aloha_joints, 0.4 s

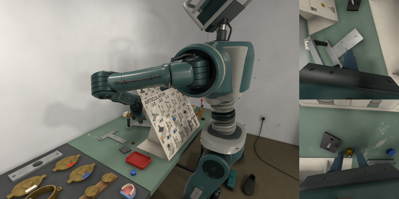R joints 67 47 -98 107 -107 78 49, 362 -201 20, -14 -5 -99, 26 -96 1, 38. L joints 82 36 -116 106 -113 30 -39, 430 41 57, 19 -50 -84, -82 39 -42, 0. Torso joints 485. Base. Camera -141 768 510, 54 -78 -32, -82 -57 -1
[1.433, 0.629, -2.030, 1.858, -1.981, 0.532, -0.682, 0.00, 1.165, 0.812, -1.710, 1.869, -1.872, 1.358, 0.849, 0.35, 0.485, 0.000, 0.000, 0.000]

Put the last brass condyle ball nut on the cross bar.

[1.433, 0.629, -2.030, 1.857, -1.980, 0.532, -0.683, 0.00, 1.156, 0.808, -1.714, 1.859, -1.882, 1.346, 0.846, 0.35, 0.485, 0.000, 0.000, 0.000]
